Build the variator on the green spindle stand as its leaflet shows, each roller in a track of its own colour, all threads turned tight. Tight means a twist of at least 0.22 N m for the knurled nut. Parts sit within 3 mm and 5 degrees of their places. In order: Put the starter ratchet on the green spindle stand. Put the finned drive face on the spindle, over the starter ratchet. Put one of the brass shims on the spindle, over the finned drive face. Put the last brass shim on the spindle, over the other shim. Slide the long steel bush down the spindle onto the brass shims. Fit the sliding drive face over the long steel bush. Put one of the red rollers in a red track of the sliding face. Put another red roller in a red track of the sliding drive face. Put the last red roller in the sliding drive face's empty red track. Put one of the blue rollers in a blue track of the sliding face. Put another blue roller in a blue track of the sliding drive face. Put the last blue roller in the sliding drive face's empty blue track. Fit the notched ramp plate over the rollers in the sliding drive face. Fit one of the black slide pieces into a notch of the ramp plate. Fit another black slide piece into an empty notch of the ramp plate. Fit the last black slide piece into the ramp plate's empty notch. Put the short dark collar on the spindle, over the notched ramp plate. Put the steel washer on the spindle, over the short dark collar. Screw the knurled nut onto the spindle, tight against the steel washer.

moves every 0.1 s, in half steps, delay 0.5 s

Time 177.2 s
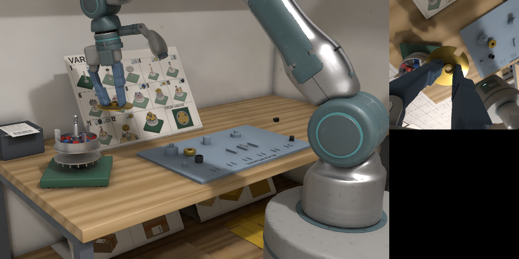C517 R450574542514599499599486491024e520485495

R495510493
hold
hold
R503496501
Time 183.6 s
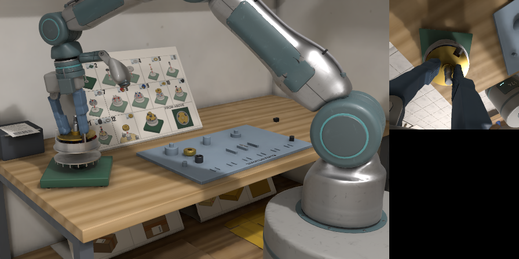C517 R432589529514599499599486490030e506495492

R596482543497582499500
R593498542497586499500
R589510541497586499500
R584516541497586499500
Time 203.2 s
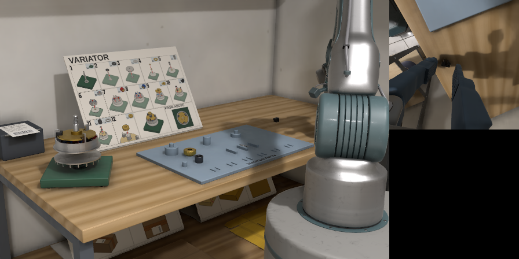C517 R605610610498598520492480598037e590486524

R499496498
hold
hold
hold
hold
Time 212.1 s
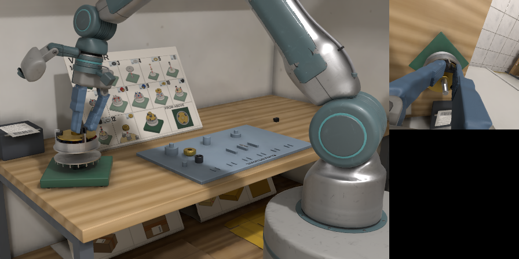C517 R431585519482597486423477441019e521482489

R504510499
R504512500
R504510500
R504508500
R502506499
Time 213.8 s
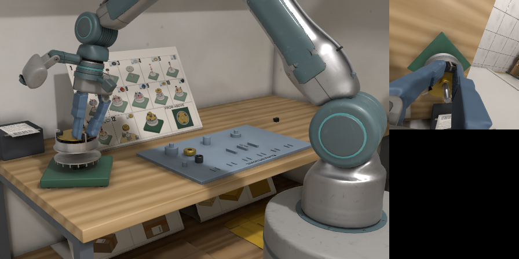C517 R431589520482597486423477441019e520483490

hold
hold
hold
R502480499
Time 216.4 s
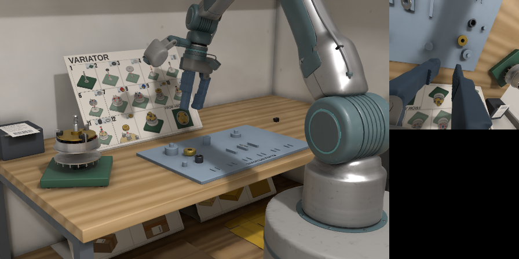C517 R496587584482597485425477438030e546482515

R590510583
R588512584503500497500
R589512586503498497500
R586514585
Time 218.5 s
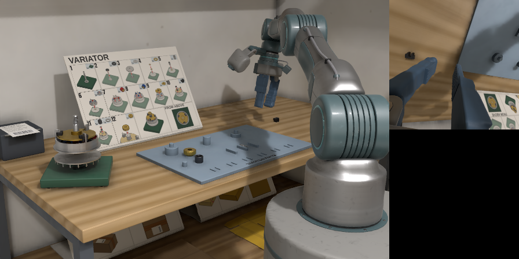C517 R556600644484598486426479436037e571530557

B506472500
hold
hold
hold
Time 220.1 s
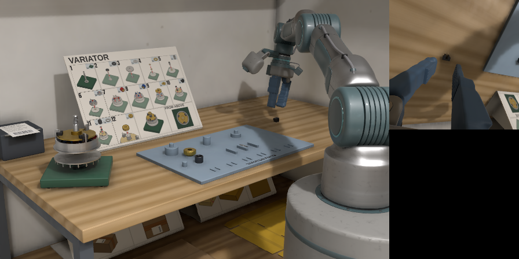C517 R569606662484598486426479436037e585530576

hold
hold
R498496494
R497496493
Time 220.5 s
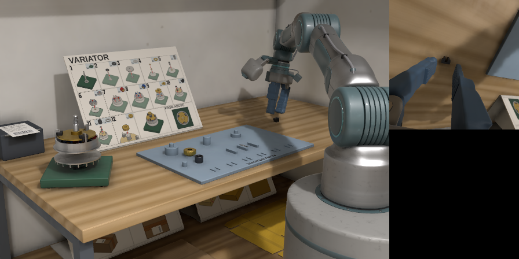C517 R569610662484598486426479436037e584530576

hold
hold
hold
hold
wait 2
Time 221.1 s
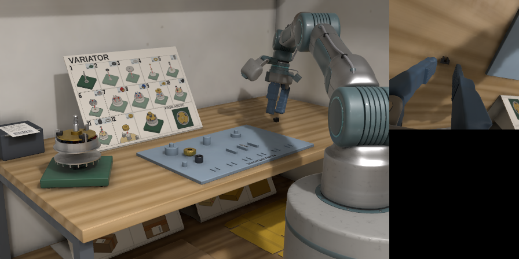C517 R568610661484598486426479436037e584530576

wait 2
R509508495502498499491
R517518494
R515514494500498500500
hold
R501504497
R500510496
R501512497
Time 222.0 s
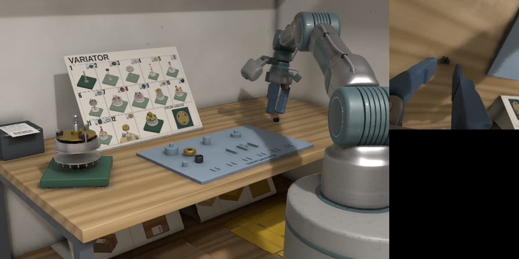C517 R569611661484598487426479436037e584529576

R502510499
hold
hold
hold
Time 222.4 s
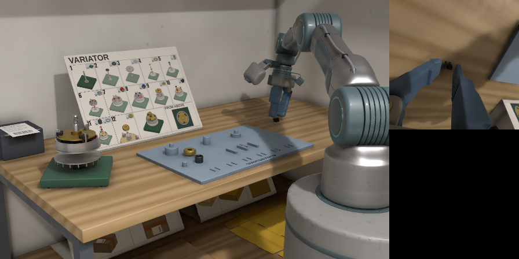C517 R571613661484598486427479435028e585530576

R500498496500500500483
hold
hold
hold
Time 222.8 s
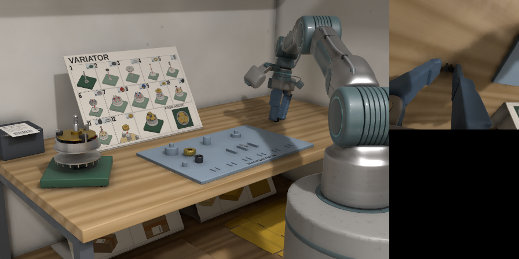C517 R571616662484598486427479435028e585532577

hold
hold
R492478490500498500500
R481460479500494500500
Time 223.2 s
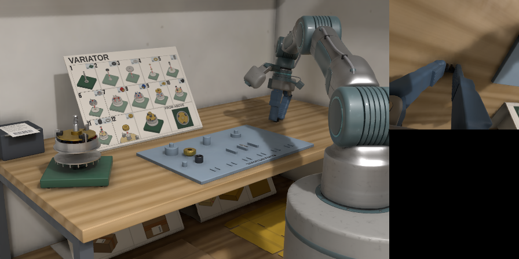C517 R571616661484598486427479435019e585532577

R456450457502484499500
R435454435499476498500
R416460421499470498500
R412466416497466499500
R411470412496464501500
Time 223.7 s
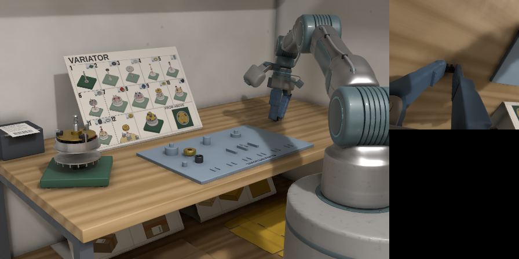C517 R570614661484598486428479434019e585531577

R411474412496462501500
R409476413498462501500
R410476415497462499500
R410476415497462499500
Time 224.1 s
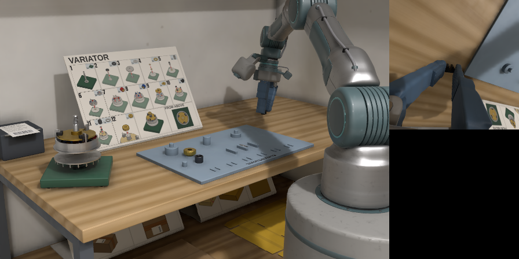C517 R556606647488598484441480422019e578514569

R411478414496460501500
R411478414496460501500
R410476415498460501500
R410476415497458499500
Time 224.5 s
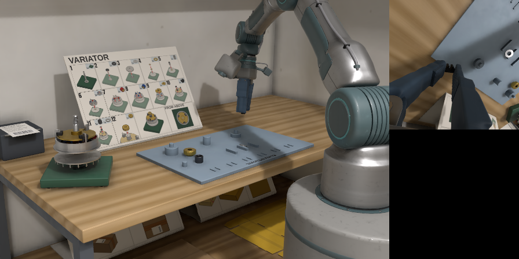C517 R537601629493598481464479409019e568502558

R410476415497458499500
R410478417498458501500
R410476417498460501500
R412476416498460501500
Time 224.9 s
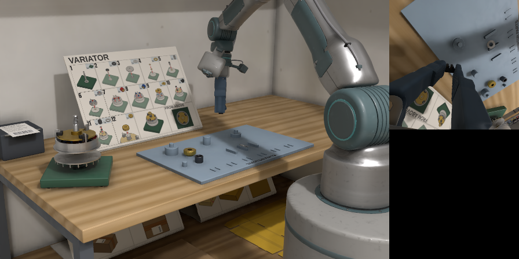C517 R518596612500598478492478403019e558495548

R412478416498460501500
R410478417496460501500
R410478417496460500500
R411478418497460499500
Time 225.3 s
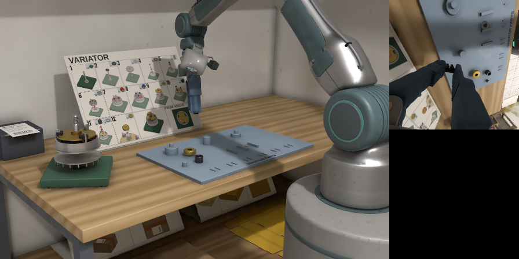C517 R499592594507597478522477405019e548491539

R413478418498460501500
R413478418498462501500
R411478418498464501500
R411480418498464501500
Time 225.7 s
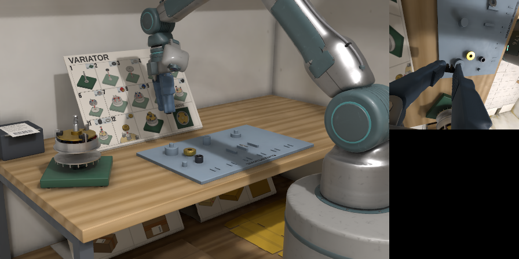C517 R480588576514597480549476416019e538490530

R412480420498464501500
R420484426498468501500
R430490435498474501500
R444498449499480503500
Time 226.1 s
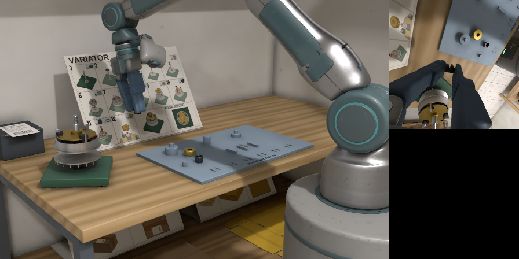C517 R461583559520597484570475434019e528493521

R457504461499484503500
R476516477499490503500
R494524490
R503518497
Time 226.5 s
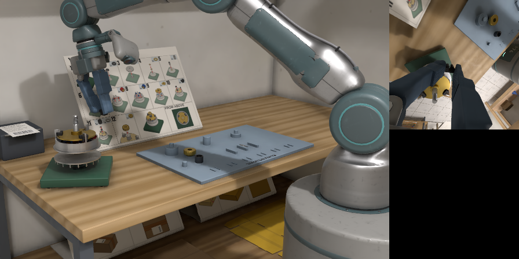C517 R443580543524596489584474453019e516501514

R504504499500500500500
hold
hold
hold
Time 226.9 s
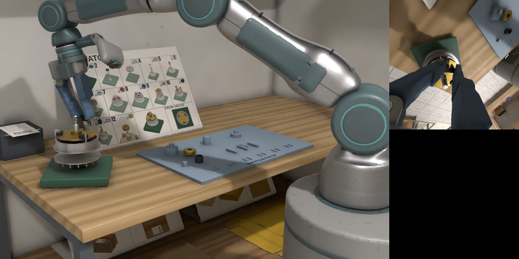C517 R434583535524597491589474462019e509508510

hold
R505498502
R506498504
hold
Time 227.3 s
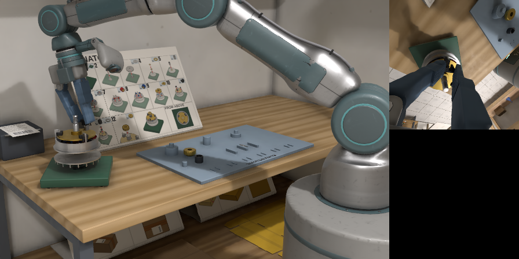C517 R435584535524597490589474462019e508509510

hold
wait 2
R504496500
hold
hold
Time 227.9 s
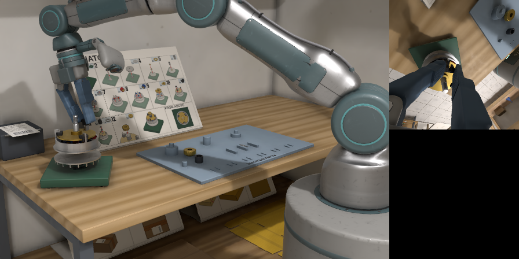C517 R435584536524597490589474462019e508508510

hold
R501496502501500502500
R500496504501498504500
R500496504
hold
R503502501
R504506499
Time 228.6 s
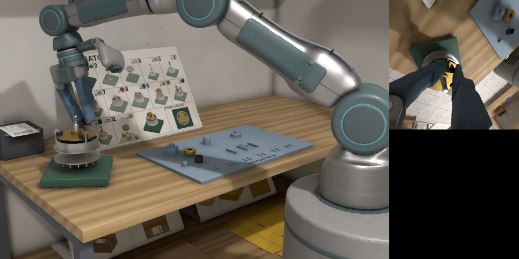C517 R435584536524597490589474462019e509508510

R504506499
hold
hold
hold
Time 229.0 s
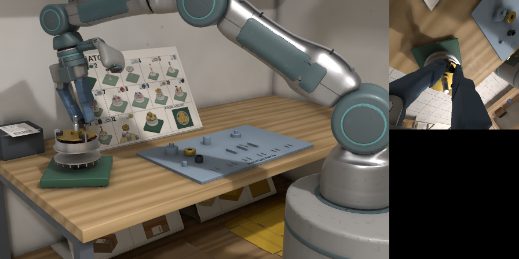C517 R434584537523597491590475463019e509508510

R503504501
R503510501
R503512501
R504508500
R504506499
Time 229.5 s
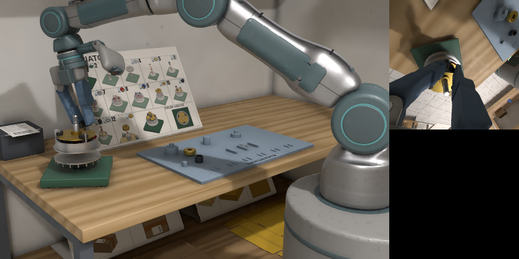C517 R434586536523597491590476463019e509508510

R502504499
R502502499
hold
R504498500
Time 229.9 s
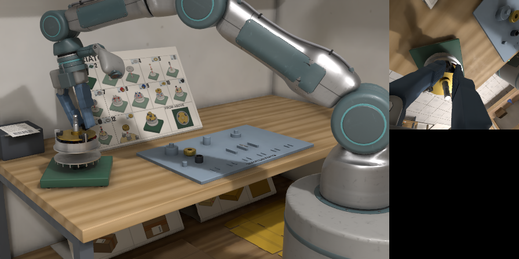C517 R434588537523597491590475463019e508509510

hold
hold
R504494499
R504492499500500500510
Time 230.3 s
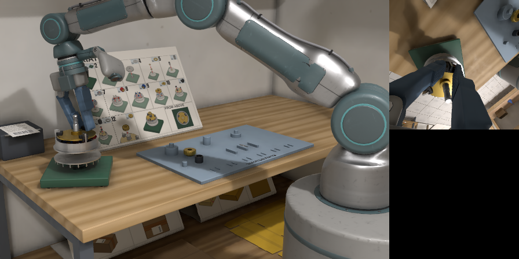C517 R434589537523597491590475463019e508509510

R504492500498500501504
hold
R503498501501500502500
hold
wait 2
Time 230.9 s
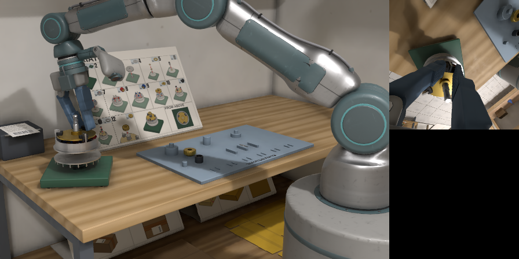C517 R434589537523597491590475463019e508509510

hold
hold
R504480499
R508462499
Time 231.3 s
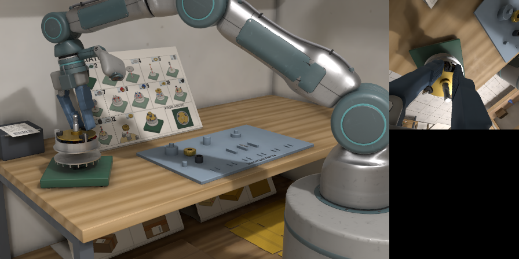C517 R434589537522597491590476463023e509509510

R522458500
R538468505501500504503
R568488510502500506500
R597506514503500507500
R614520518504502509500
R618526517504500511500
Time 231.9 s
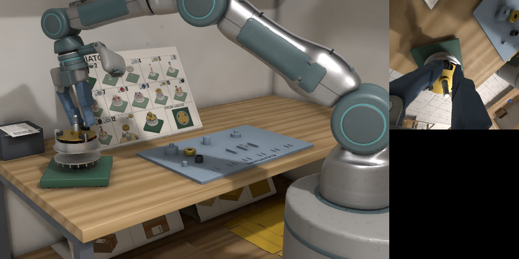C517 R435585537522597491590476463023e509507510

R618532517505500509500
R617536515505500509504
R615538516504500509500
R616536518504500509505
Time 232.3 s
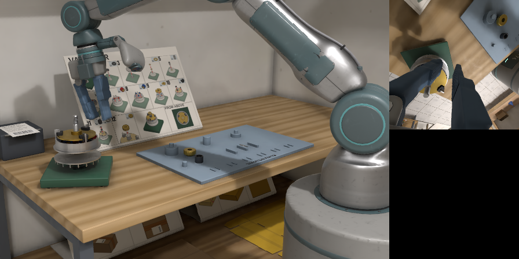C517 R447583539519598492591480463026e521493509

R613536517505500507500
R608538514505500507500
R590536513504500505500
R573530511504500505500
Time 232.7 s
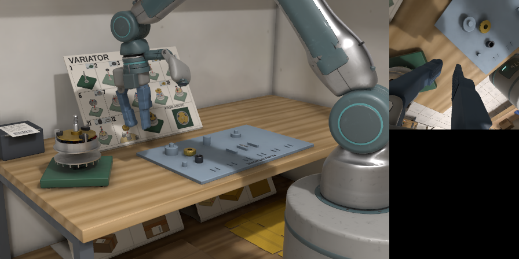C517 R472590543510599496592489462027e539479507

R552528506
R537526503501500502500
R520516503
hold
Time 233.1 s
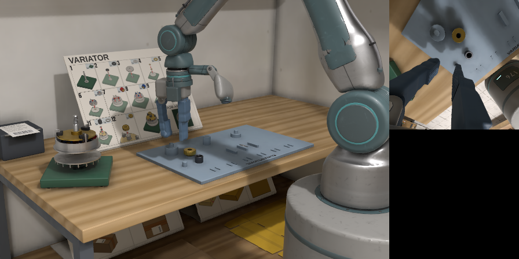C517 R495599546503600498592496462032e553472506

hold
hold
hold
hold
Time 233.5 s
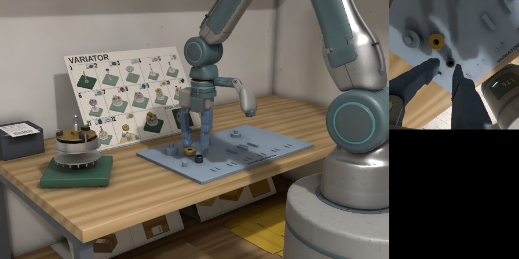C517 R507606548500600500593500462032e557471507

R499498498
hold
R499498498
hold
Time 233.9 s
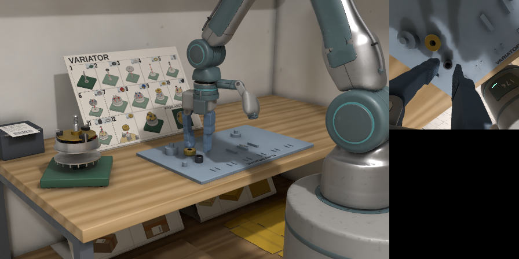C517 R508606549500600500593500462032e557471507

hold
hold
hold
hold
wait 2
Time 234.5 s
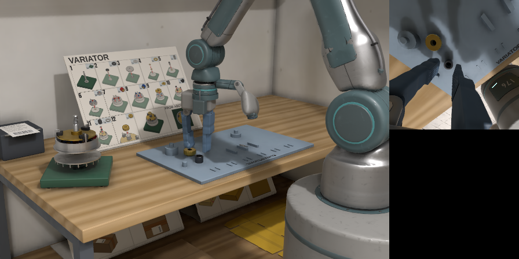C517 R507606549500600500593500462032e557471507

R499510498
R499520498
R500526500
R500522500
R500520500
R498518501
R500512500
hold
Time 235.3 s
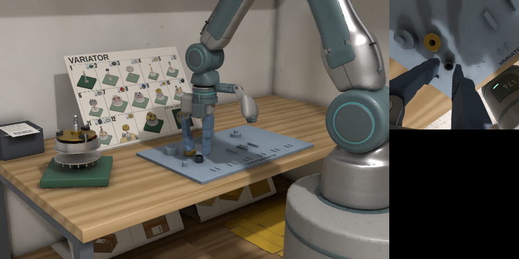C517 R507610548500600500593500462032e555472509

hold
hold
R502498499500500500484
hold
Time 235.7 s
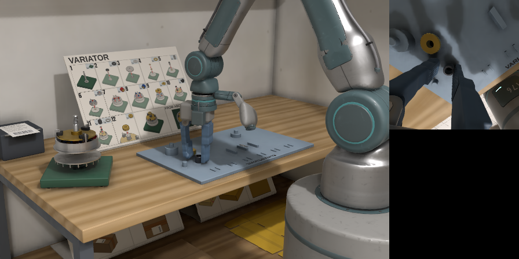C517 R506614549500600500593500462032e552474511

hold
hold
hold
hold
